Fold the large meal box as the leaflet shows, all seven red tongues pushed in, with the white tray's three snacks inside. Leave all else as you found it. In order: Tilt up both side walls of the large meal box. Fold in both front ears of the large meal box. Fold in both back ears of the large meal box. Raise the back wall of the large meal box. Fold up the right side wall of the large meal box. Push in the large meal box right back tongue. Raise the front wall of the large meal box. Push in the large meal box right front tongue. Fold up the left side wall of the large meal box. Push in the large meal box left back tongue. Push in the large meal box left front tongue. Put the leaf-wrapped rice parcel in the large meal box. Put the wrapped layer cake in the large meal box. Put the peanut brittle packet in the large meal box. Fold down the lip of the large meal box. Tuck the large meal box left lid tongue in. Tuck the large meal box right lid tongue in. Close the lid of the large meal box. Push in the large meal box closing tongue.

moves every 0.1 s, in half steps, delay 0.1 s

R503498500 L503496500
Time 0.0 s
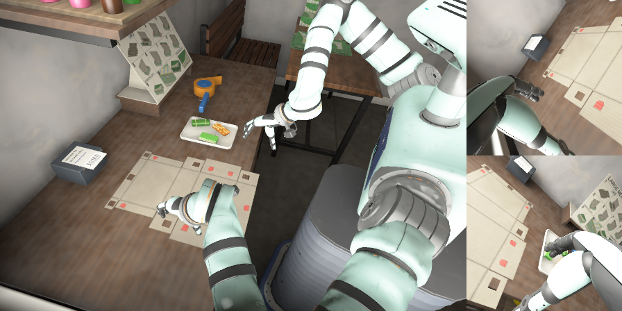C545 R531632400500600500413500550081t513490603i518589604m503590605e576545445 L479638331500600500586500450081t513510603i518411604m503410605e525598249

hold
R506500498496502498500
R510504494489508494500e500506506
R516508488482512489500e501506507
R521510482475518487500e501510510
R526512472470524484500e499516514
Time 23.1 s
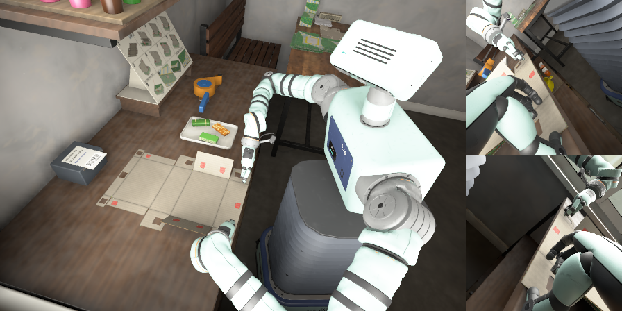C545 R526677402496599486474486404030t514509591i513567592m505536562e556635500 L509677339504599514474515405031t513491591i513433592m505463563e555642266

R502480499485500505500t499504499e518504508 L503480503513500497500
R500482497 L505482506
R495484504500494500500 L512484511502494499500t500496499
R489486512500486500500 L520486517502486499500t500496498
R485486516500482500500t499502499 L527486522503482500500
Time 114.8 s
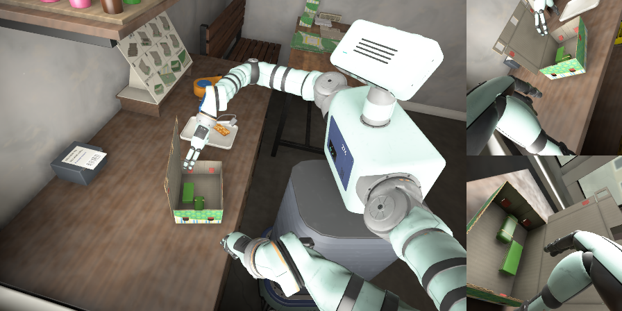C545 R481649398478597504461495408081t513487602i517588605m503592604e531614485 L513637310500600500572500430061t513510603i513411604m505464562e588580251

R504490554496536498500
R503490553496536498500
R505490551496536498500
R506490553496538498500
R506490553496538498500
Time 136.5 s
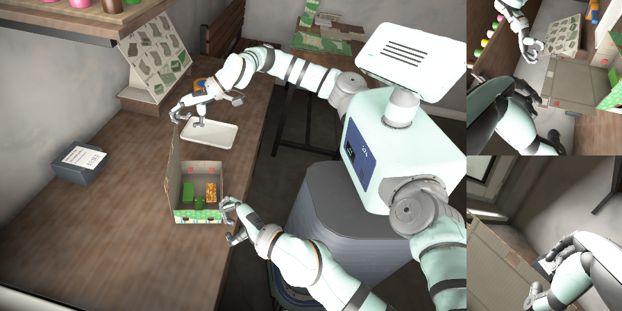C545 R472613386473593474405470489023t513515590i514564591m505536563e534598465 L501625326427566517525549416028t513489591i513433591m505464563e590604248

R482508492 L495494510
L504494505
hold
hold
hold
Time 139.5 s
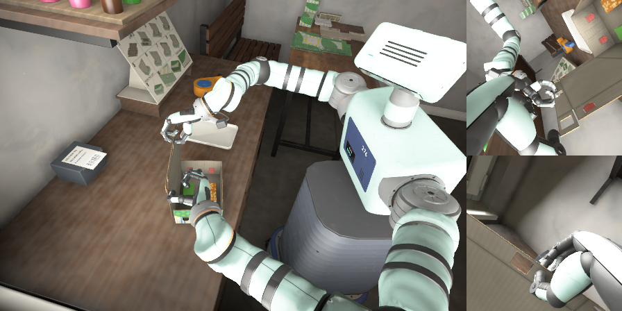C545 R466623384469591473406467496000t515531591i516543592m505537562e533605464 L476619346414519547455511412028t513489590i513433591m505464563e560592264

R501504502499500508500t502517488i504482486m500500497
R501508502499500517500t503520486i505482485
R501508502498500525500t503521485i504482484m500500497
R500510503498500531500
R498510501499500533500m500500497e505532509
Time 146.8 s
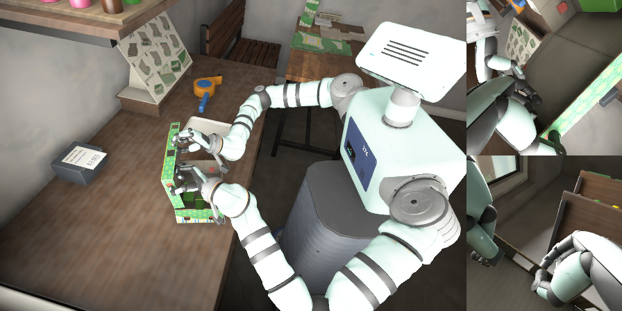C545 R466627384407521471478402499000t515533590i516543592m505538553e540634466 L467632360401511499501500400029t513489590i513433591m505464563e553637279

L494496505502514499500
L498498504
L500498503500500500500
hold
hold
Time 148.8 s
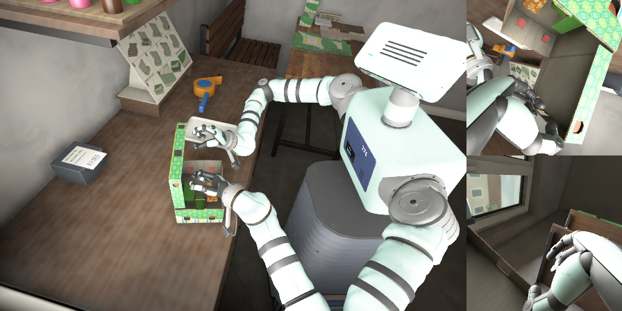C545 R480624391406502466506403477028t513512591i513568591m505536562e545629479 L481631360403482516493456411015t514480591i514442592m505463562e557627269

R507488520533492514500t500499499e505442533 L501494504467508510500
R508488522533492517500e505442530 L500494506467508510500
R508488522533492517500 L500494506467508510500
R507488520533492514500 L500494506467508510500
R506488519533492514500 L500494506467508510500
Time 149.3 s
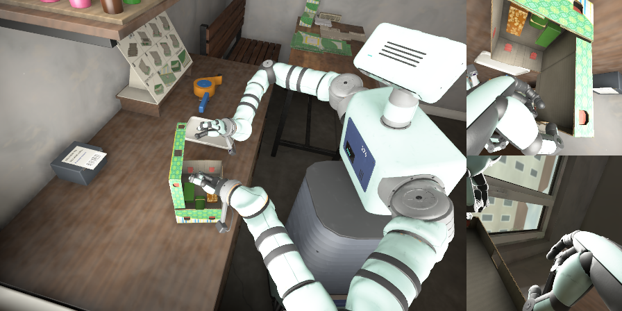C545 R482622396408501460521417449028t513511590i513568591m505536562e548614488 L481630362407479530493429430016t514480591i514441592m505463563e553612269

R506490519534490515500 L500494506467510510500
R503490519534490515500 L500494506467510510500
R500490516533492514500 L500492503467508510500
R497492515531492515500e507456505 L498492504467508510500
R493494514533492517500 L498494504467508510500
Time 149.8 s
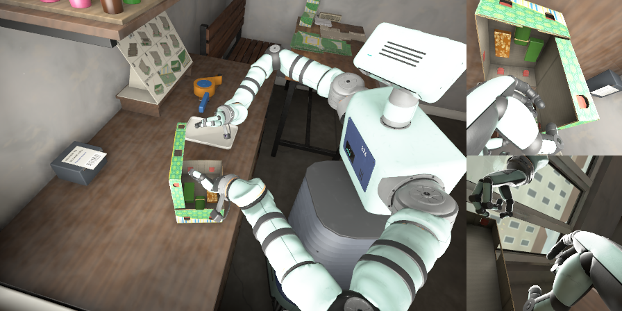C545 R482620401412502453537441428028t513511590i513568591m505536562e552602493 L480630364412481544497410456016t514480591i514441592m505463563e550598272

R491496511534492515500 L500494506467508510500
R488496510533492514500 L500494506467508510500
R485496507533492514500 L498494504467508510500
R484498506534492515500 L498494504468508512500
R482500507534494515500 L497492508468508512500
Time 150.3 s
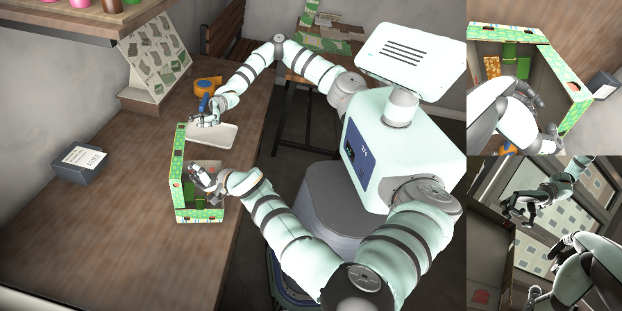C545 R478620403415505448549473417028t513511590i513568591m505536562e552592492 L480629365418487556506401486016t514480591i514441592m505463563e548587278

R481500506533494514500 L489492515475506508500
R483498504530492514500 L480492523485502505500
R490498504519496507500 L468492527
R498496501507500502500 L465490527
L480494517500500500500
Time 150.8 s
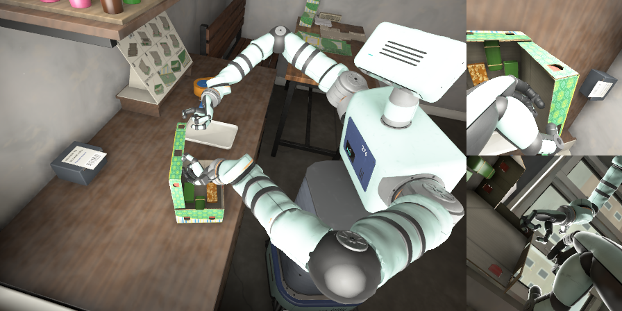C545 R474621405417508445554495416028t513511590i513568591m505536562e551586489 L473628372420491560510401498016t514480591i514441592m505463563e544582287

L497496505
hold
hold
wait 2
R503498497 L502498499
R505496496 L503498497
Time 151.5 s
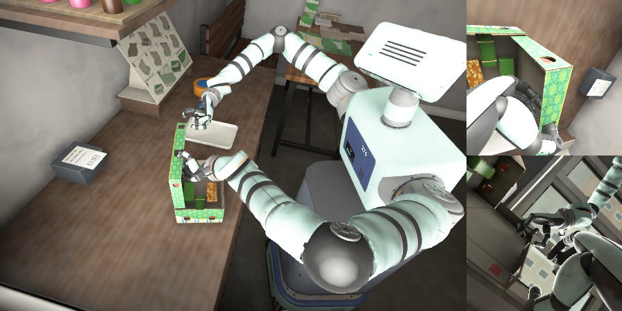C545 R474621405417508445554495416028t513511590i513568591m505536562e551586489 L472628373420491560510401498016t514480591i514441592m505463563e543582288

hold
hold
hold
L498496501500502497500t500495500i500505500
L494496502499504496500
L497496503500502497500i501505500
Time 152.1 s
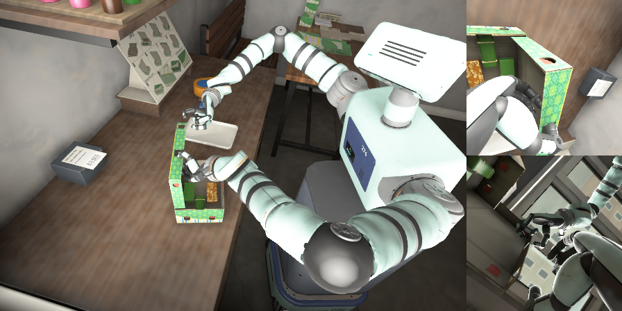C545 R474621404417508445554495416028t513511590i513568591m505536562e551585489 L471627373421492561509400498013t514478591i514444592m505463563e543580289

Li501506500
Lt501498500i501506500
L503500497t500498500i500506500
Lt500497500i500506500
R502498499 Lt500497500i501506500
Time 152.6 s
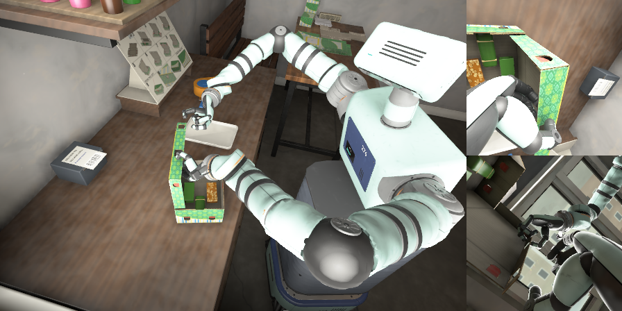C545 R474621404417508445554495416028t513511590i513568591m505536562e551586489 L471628373421493561508400498004t515474591i515452592m505463563e543581289

R493502495502500499500 Lt500497500i501505499
R487510490502502496500 Lt500496500
R491528492 Lt500495499
R500542497 Lt500498499i500502499
R505548490 Lt501492495i501508495m500500498
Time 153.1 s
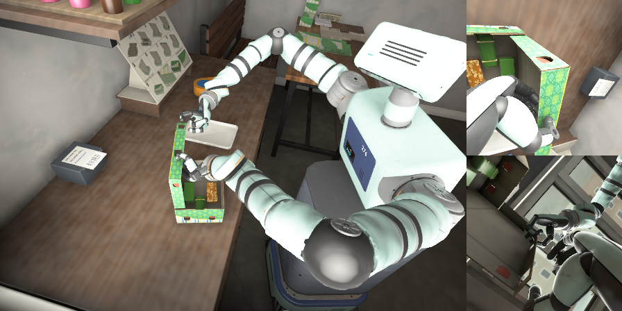C545 R472626403416510446554495416028t513511590i513568591m505536562e548589487 L471628373421493561508400498000t514470591i516457592m505463563e543581289

R504546478 L503498500t502485490i503514489m500500497
R506536461 Lt503480486i504517485
R506522452 Lm500500497
R507504447 Lt503479486i504518485
R507488447 Lm500500497
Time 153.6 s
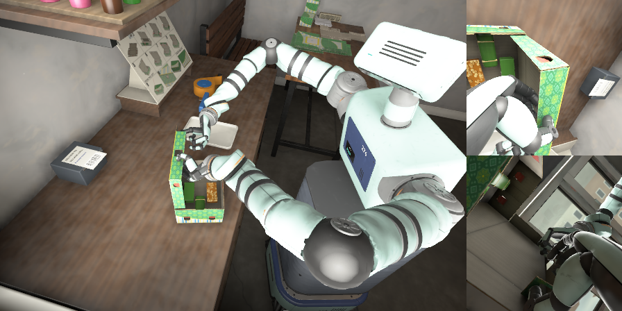C545 R473636394416510446553494416029t512511590i513568591m505536562e543596482 L471628373421493561508400498000t514469590i517459591m505463559e543581289

R506472455
R504464465
R503474482 Li505518483m500500498
R503492495
R504524505
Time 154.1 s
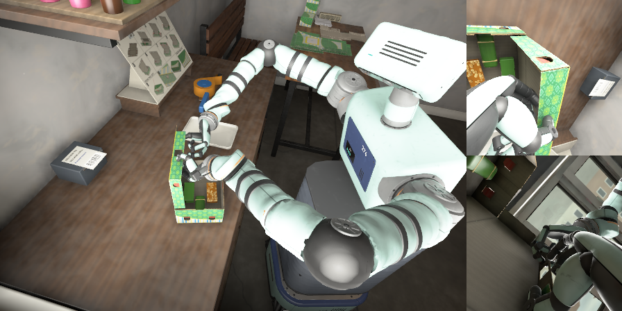C545 R473630385416510446553495416029t513511590i513568591m505536562e541594479 L471628373421493561508400498000t514469591i516460591m505463556e543581289

R505554515 Lm500500498
R503560540500508500500
R500548564500516500500
R493526575503522500500 Lm500499499
R482506571503524500500e523502530
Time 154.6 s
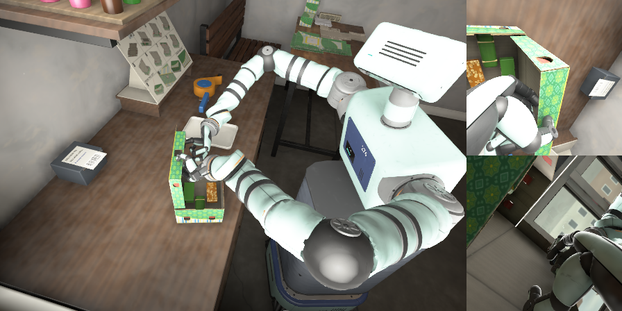C545 R473643396412511453546495412029t513511590i513568591m505536562e545603486 L471628373421493561508400498000t514469591i516460591m505463554e543580289

R468498543503518500500
R459500511
R472498498
R492496497500502500500
hold
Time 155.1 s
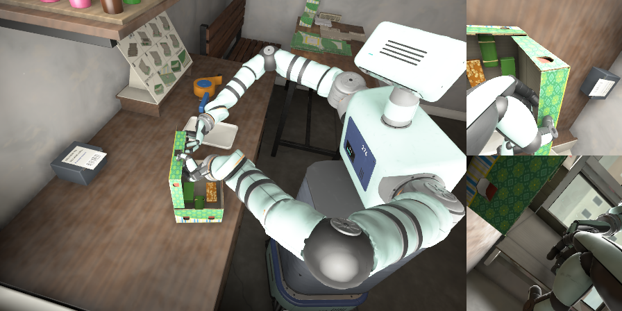C545 R464644404408511463537496407029t513511590i513568591m505536562e545602485 L471628373421493561508400498000t514469591i516460591m505462553e543580289

hold
hold
hold
R503496492500500503500
R503496485501500504500
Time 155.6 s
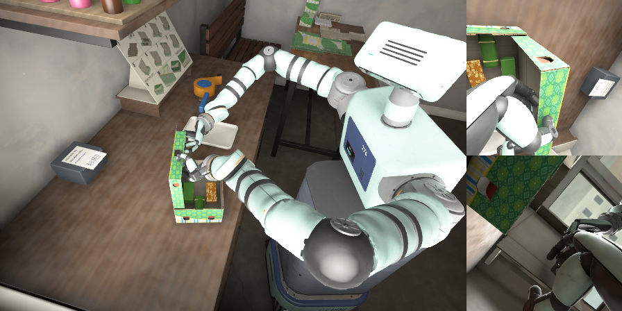C545 R465644403408510463537496407029t513511590i513568591m505536562e544603485 L471628373421493561508400498000t514469591i516460591m505462553e543581289

R503496485500506503500
R507496486501512502500
R509496489501522502500
R515496490501528502500
R518496490503532500500
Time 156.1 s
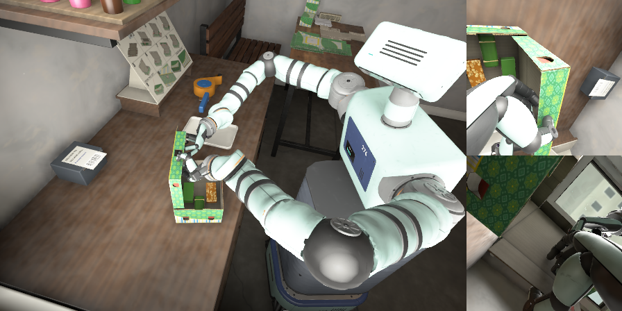C545 R466643401403509478522497403029t513511590i513568591m505536562e546609486 L471628373421493561508400498000t514469591i516460591m505462553e543581289

R516498488506536500500
R512500487504534502500t501500500
R511500485504530505500
R510498484502520506500t501501500
R510496484501508507500
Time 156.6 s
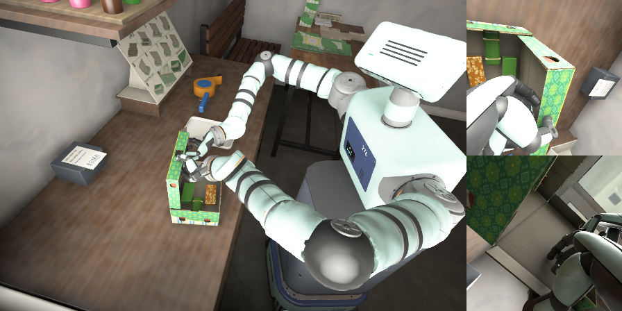C545 R468644398400508504496500400029t513510591i513568591m505536562e541606480 L471628373421493561508400498000t514469591i516460591m505462553e543581289

R512478487499498511500
R511458491499492514500 L501498502
R509446495499488514500e505478509
R509444498499486511500t498502499
R502462496501482507500
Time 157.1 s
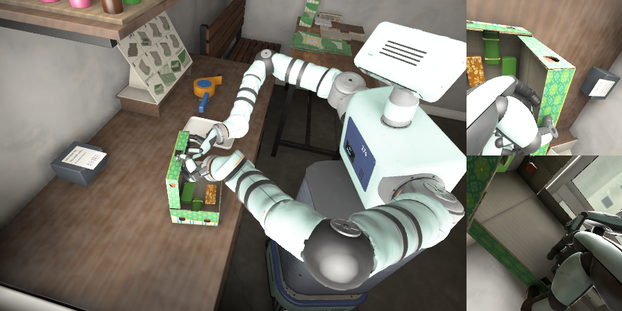C545 R470634396400497497503500400029t514511591i513568591m505536562e542603482 L471628373421493561508400498000t514469591i516460591m505462553e543581289

R495484494500480503500
R496496495500486500500t498501499
hold
hold
R507496502500512506500
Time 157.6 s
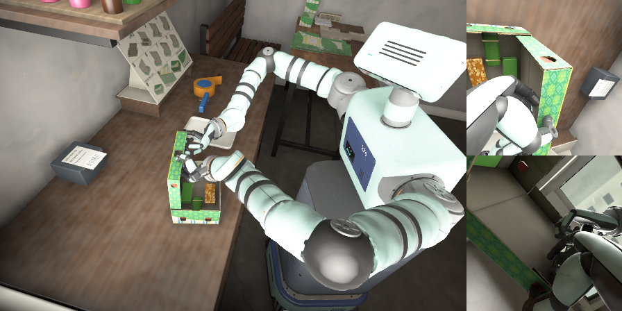C545 R469633395401496487513500401029t513511591i513568591m505536562e543603483 L471628372421493561508400498000t514469591i516460591m505462553e543581289

R511496506498524510500
R508498506500520506500
R506500500 L503498500
R505500496
R502498493
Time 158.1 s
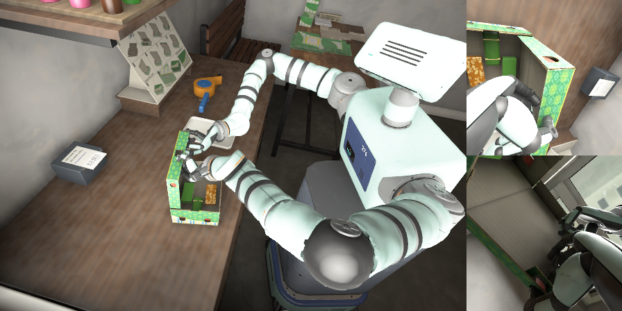C545 R471632396400492498502500400027t512512590i513568591m505536562e542604482 L471628373421493561508400498000t514469591i516460591m505462553e543581289

R498496491501490502500t500499500
R495496491501482502500e499498498
R496498495
R499498498500496500500t501499500
hold
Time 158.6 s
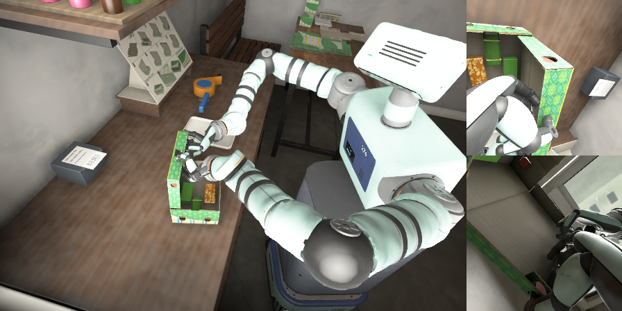C545 R469633394401492490510501400028t512511590i513568591m505536562e542604482 L471628373421493561508400498000t514469591i516460591m505462553e543581289

hold
R507496508500504500500
R509496516500508500500
R506498519499512496500t501500500
R500500516499516490500 L500498500
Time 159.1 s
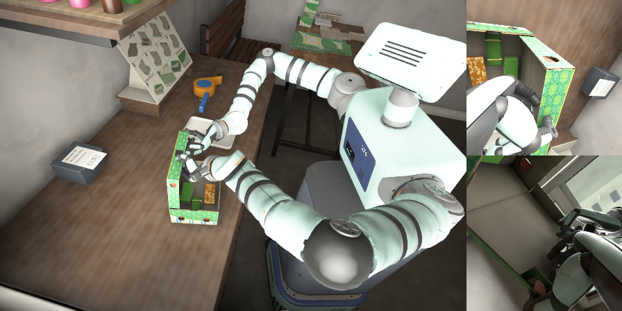C545 R470633397400493495505500400028t513511590i513568591m505536562e543603483 L471628373421493561508400498000t514469591i516459591m505462553e543581289

R494510508501518486500 L494496500499500493500
R489522502500518482500 L490496498500500487500
R487530500500512482500 L486496499500500487500
R490530498500504484500 L486494499500500487500
R496518498
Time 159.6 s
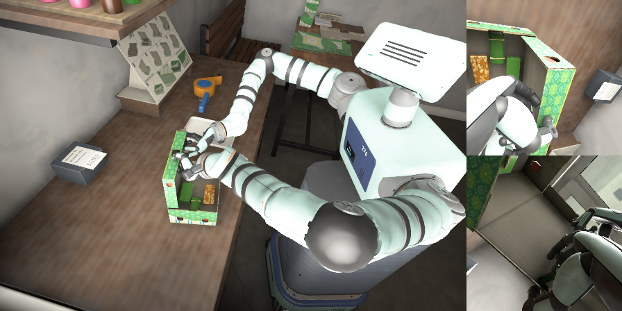C545 R467640399401508507493500400029t513511591i513568591m505536562e541603479 L468628373421501562498400498000t514469591i516460591m505462553e543574295

R500504500500500497500 L499496498
L503496500
hold
hold
hold
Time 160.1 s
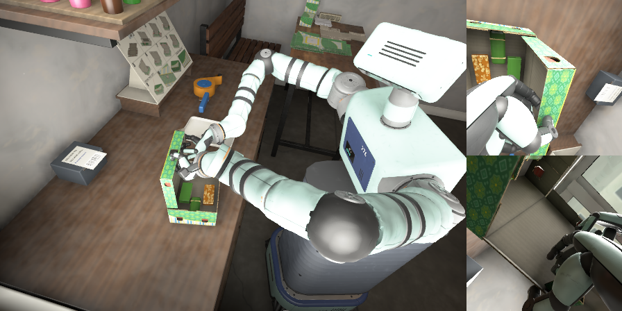C545 R467641399401510507493501400029t513511591i513568591m505536562e541603479 L467628373421501561497400499000t514469591i516460591m505462553e544573295

hold
R503496500 L504496502
hold
Rt499500500
hold
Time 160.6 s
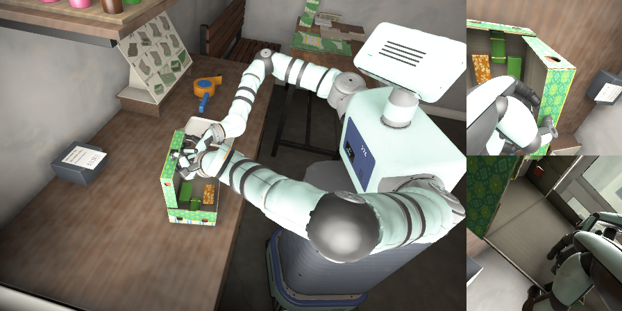C545 R467641399401510507493501400029t513511591i513568591m505536562e541603480 L468628373421501561497400499000t514469591i516460591m505462553e544573295

hold
R503496500501506502500 L500498500500500497500
R503498503501510502500t500501500 L497500500500500494500
R500496503500508497500 L494500500499498493500e496490522
R498494501499502493500 L492498499499498490500
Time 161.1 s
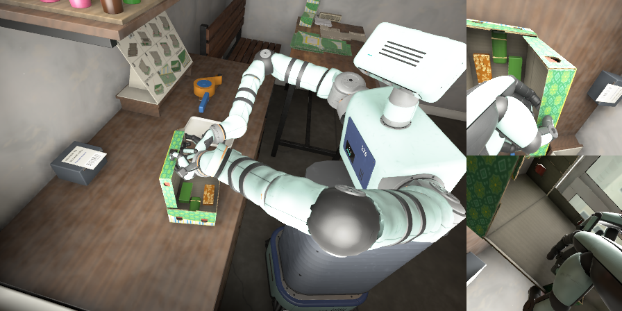C545 R467641399401510512488501401028t513511591i513568591m505536562e540603479 L466628373421504561494400499000t514469591i516460591m505462553e544571298

R497496500499500493500 L494498500
hold
hold
hold
R506496495501504502500
R508496491501506502500 L502500499
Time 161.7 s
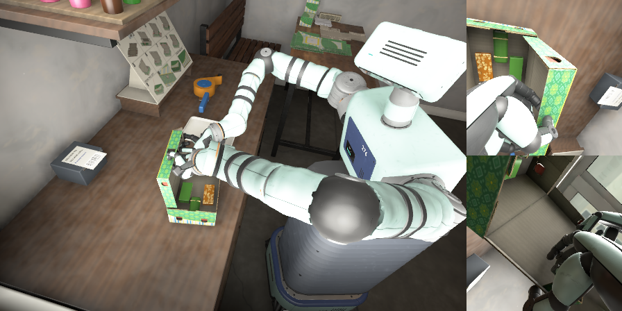C545 R466641400402513512488501401028t513511591i513568591m505536562e540602478 L465628373421507561490400499000t514469591i516460591m505462553e544569300

R505494488500504503500t500499500
R504490486500500506500e492500488
R506484489501496507500
R505480493501494507500
R503486497500496506500t500501499
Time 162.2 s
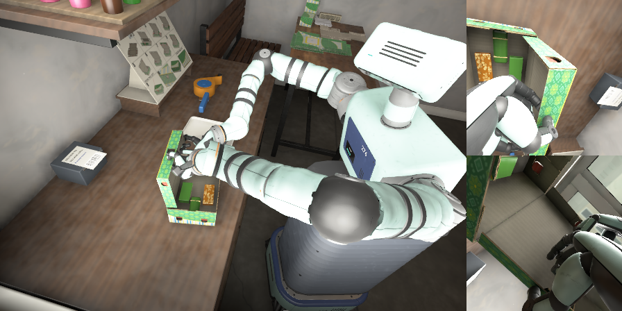C545 R467638397401509513487501401029t513510591i513568591m505536562e539601477 L465628373421507561490400499000t514469591i516460591m505462553e544569300

R503494497
Rt499501499
hold
L503498500
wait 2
Rt499501499
Rt499499500i500502500 Lt504481488i504516485
R503496503t501493505i500507506 Lt502492496i502507495
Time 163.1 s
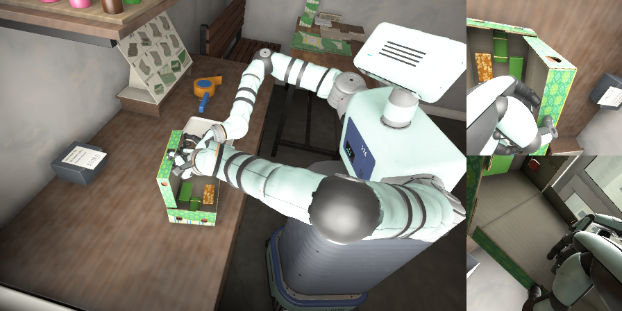C545 R467638396401507511489501401029t513511591i513568591m505536562e539602477 L465628373421507561490400499000t514469591i516460591m505462553e544569300

R502494509t500487512i500512513 Lt500501500i500500501
R505490515498496501500t499484512i500515512 Li500499500
R509486516500490503500t498486507i500511506 Lt500502500i500498501
R533488517498492501500t501490501i500507500 Lt500502500i500497501
R560492517497498500500t500496500 Lt500504500i499495501
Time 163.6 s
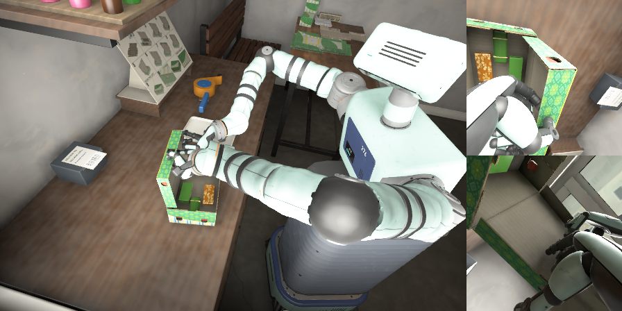C545 R471636400400507507493500400058t513491603i512588604m505536562e543601482 L465628373421507561490400499000t514472591i516458592m505462553e544569300

R555492527491506492500t500498500 Lt499510499i498487499m500501504
R532488541483514483500e525488532 L506498498t499513499i498483499m500502506
R516484549477518480500e526484530 L522498486t499514500i498481499m500500505
R510482552476518478500e529486531 L542496472t499514506i498482501m500500505
R509482553477518480500e530486529 L553498476506498495500t500515511i499483508m500500504
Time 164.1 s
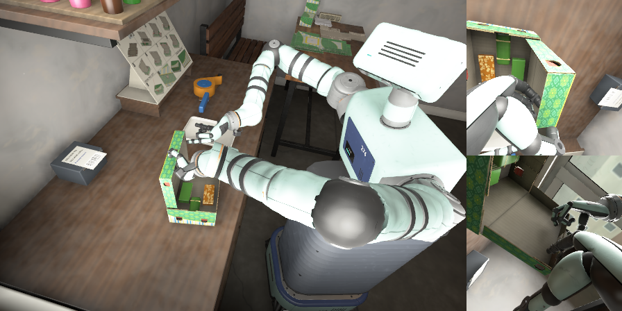C545 R479634411404523516481485403061t513489603i512589604m505536562e551598491 L469628370421507561491400499027t513488592i513435592m505463559e546568295

R506484550477518480500e529484528 L555504490514494488500t499516512i499483513
R497486542476518478500e521486519 L551508504520488483500t501517507i500484510
R484488537476518478500e512488508 L547514515523486480500t500511502i500489503
R471488528477518480500 L544514520524486479500t500505500i501494500
R462492517477518480500 L545514519526486478500t499502499
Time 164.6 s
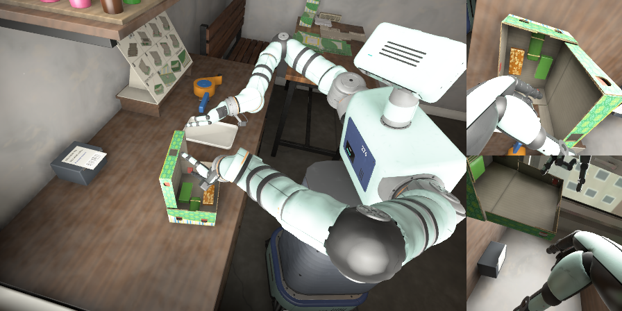C545 R477631423414546523460470413061t513489603i512589604m505536562e556594496 L482631371416509553476405479059t513509604i513413604m505464562e547573287

R453494509476518478500 L547512520527486479500
R446494502476516478500 L547512520527486479500t500501500i500499500
R443494501477516480500 L545512519527486479500
R442496503477518480500 L545512519527486479500
R443496501477518480500e469492464 L547512520526486478500
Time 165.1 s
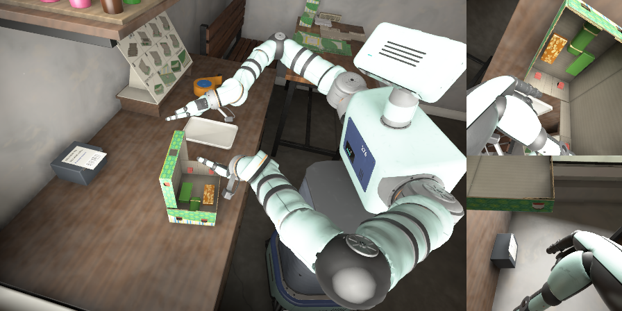C545 R462632425430567523440462430061t513489603i512589604m505536562e550593489 L494635376411515544463420452061t513511603i513411604m505464562e546583283

R446496499477518480500e468490459 L547512520526488478500
R451496492477518480500e469494458 L544512520526488481500
R459496486477516480500e469494455 L544510520526486481500
R469496479477516480500e471494454 L544512520527486479500
R477500470476518478500e472498453 L543516519527486479500
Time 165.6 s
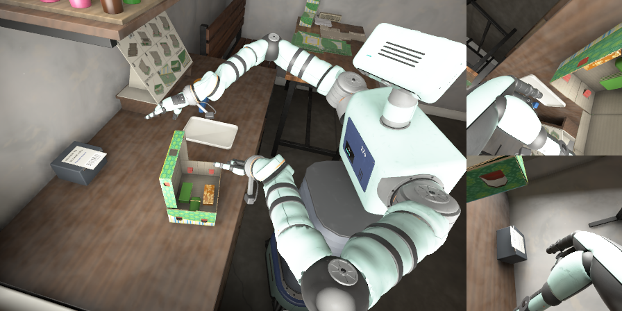C545 R449632422449584516422462450061t513489603i512589604m505536562e542590479 L506639382410524536457443430061t513510603i513412604m505464562e544596281

R484500461477518480500e473498450 L536518517526486481500
R491502455477518480500 L529522515527486479500
R498502452477518480500 L522526513527486479500
R504502446477516480500 L518530511526486481500
R505502445477516480500 L512536511524486479500
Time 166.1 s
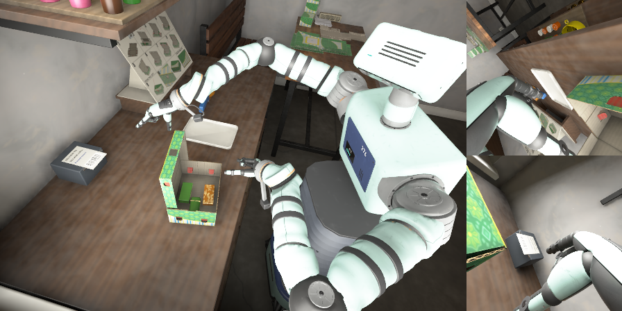C545 R447634409469595503409471472061t513489603i512589604m505536562e536589466 L513647385411534530460471413061t513510603i513412604m505464562e544615281

R505502445477518480500 L505540509526486478500
R505504445476518478500 L500544506527486479500
R504504444475516480500 L500544506526486481500
R505504445476516481500 L497544505526486481500
R505504448477518480500 L494542505526486481500
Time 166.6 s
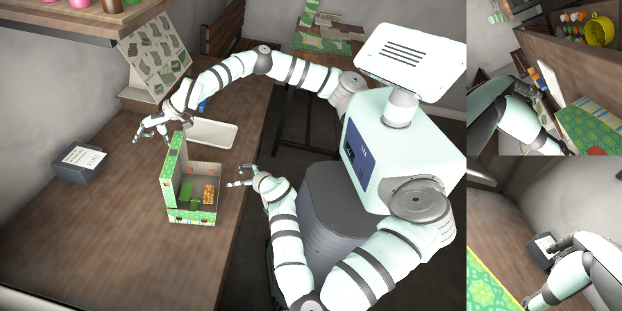C545 R448636393487598484401486493061t513489603i512589604m505536562e531592454 L513660387415545528469502405061t513510603i513412604m505464562e551636281

R504504446477518480500 L485532505518490487500
R505504448477516480500 L477520504508494493500
R505502466484512487500 L481510503502498499500
R504498489
R504496499
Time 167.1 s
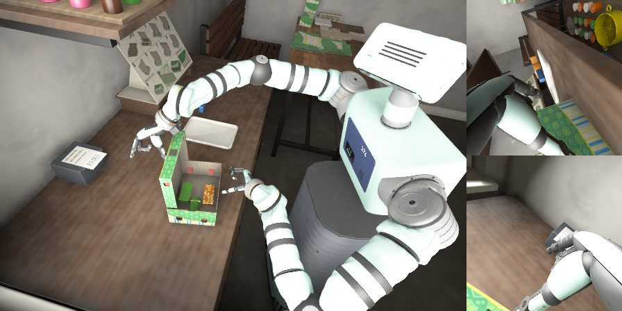C545 R448638382498595469400500507061t513489603i512589604m505536562e530594444 L508666388417549528475511404061t513510603i513412604m505464562e554643283

hold
hold
hold
R501498502
R503498503 L500498500
hold
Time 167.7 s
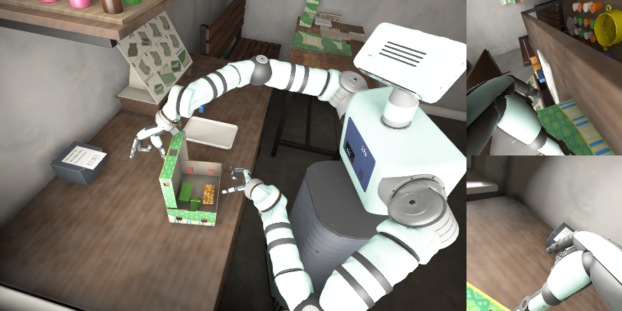C545 R448638382498595469400500506061t513489603i512589604m505536562e530594444 L508666388417549528475511404061t513510603i513412604m505464562e554643283

L501496502
hold
hold
R506496500 L496498501
R511496501500498500500 L490498504
R520498501e501492507
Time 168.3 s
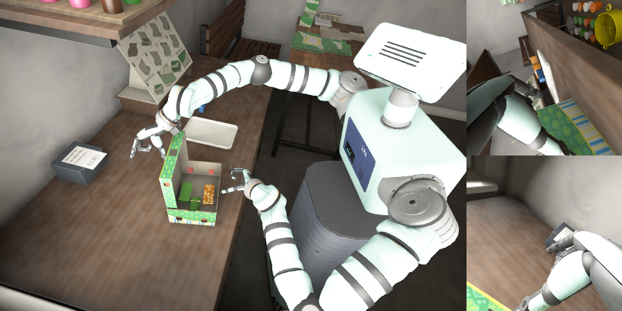C545 R449638382498595469400500506061t513489603i512589604m505536562e530594445 L507666388417549528475511404061t513510603i513412604m505464562e553642283

R525498502500500497500
R533498501499500496500
R536500498500500494500
R524498500
R510498499
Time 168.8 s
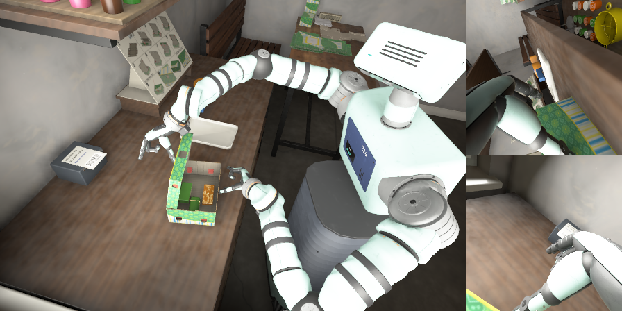C545 R456638382500595469400502506060t512490603i512589604m505536562e531591449 L507666388417549528475511404061t513511603i513412604m505464562e553642283

R503498500499500498500
hold
R506498500
R524504500500500497500t501498499
R547514499501500492500
